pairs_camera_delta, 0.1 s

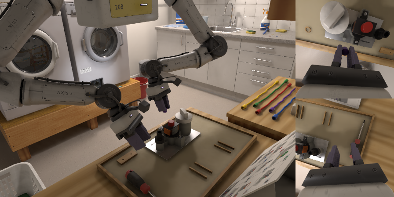R -19 132 668, 59 79 14, -35 41 -84, 34. L 69 38 923, 32 93 18, -65 36 -67, 18. Base. Camera 570, -4 -90 -43

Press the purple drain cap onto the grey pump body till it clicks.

R: position x=+0 y=+0 z=+0 | L: position x=+14 y=+42 z=+9 rotation rx=-0.4 ry=+0.1 rz=+0.5 grip=-18 | base forward=+0 left=+0 turn_left=+0.0
